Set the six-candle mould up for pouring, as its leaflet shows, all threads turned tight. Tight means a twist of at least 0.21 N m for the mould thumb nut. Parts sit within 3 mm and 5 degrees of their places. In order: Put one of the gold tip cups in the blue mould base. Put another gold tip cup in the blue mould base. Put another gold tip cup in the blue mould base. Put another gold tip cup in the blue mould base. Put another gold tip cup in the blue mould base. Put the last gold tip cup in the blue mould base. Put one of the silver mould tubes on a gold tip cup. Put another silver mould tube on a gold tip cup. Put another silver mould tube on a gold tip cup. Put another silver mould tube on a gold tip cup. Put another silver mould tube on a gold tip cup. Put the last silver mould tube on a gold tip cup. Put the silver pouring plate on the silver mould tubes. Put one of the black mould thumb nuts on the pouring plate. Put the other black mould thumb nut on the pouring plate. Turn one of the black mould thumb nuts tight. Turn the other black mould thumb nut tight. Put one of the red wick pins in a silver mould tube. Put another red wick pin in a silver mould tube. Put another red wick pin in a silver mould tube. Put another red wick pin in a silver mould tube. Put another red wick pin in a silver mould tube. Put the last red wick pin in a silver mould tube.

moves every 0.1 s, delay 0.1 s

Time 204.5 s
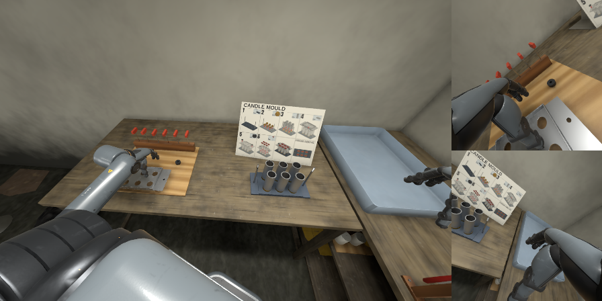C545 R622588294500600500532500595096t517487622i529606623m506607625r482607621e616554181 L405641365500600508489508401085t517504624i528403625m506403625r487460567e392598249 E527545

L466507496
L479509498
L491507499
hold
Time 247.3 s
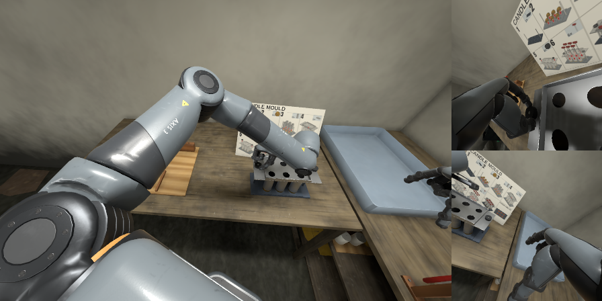C545 R622588294500600500532500595071t517487622i529605624m506544579r487540568e616555181 L533623354467594489557510418012t516474623i525436624m506455563r486458557e483537328 E527545

R497493506t500511502i498483502r500500499 Lt500501500i500499500
R491497517500497500500t500512501
R484508531500492500500t500512500i499490499e510508530 Lt500502500i500499500e500500500
R481515537500487500500t500510499i499491499 L500496500500499500500t500502500i500499500
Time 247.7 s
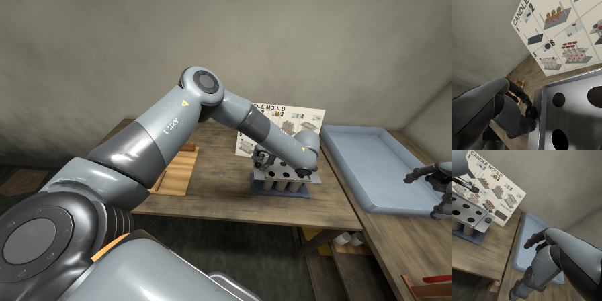C544 R620587298500600500530500595054t517497624i527590626m506544575r487540567e618553185 L533623354467594489557510418014t516475623i525434625m506455563r486458557e483537328 E527545

R481516537500484500500t500512500i499490500 L500490500501498499500t500503500i500497500
R482514533501482500500t500513500i499488500 L499488500503495495500t500503500i500497500
R483513530501481500500t500512500i500495500 L498491499505491490500i500496500m500501503r500501503
R484512527500481500500t500510500i500495500 L497496498506489488500m500501507r500502506
